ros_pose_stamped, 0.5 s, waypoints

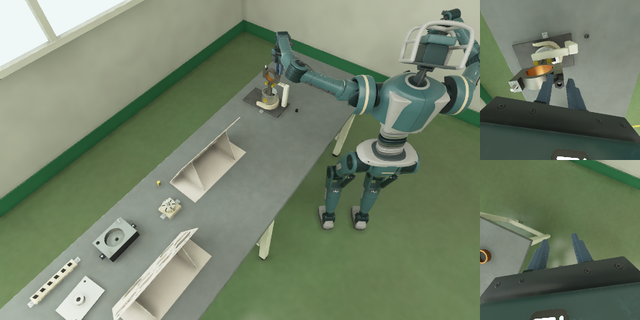R 636 -350 328, 37 1 -93, 0 -100 -1, 44. L 398 560 286, 0 -1 -100, -86 -50 1, 27. Base. Camera -1045 747 1409, 59 2 -81, 2 -100 -1
right_pose: {position: {x: 0.6361, y: -0.3496, z: 0.3284}, orientation: {x: -0.982, y: -0.001, z: -0.190, w: 0.005}}
right_gripper: {position: 0.0439}
left_pose: {position: {x: 0.3982, y: 0.5595, z: 0.2864}, orientation: {x: 0.867, y: -0.498, z: -0.001, w: 0.003}}
left_gripper: {position: 0.0266}
base: {forward: 0.0000, left: 0.0000, turn_left: 0.000}

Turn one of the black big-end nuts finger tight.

right_pose: {position: {x: 0.6364, y: -0.3498, z: 0.3283}, orientation: {x: -0.982, y: -0.001, z: -0.190, w: 0.005}}
left_pose: {position: {x: 0.3987, y: 0.5597, z: 0.2865}, orientation: {x: 1.000, y: 0.010, z: -0.001, w: -0.001}}
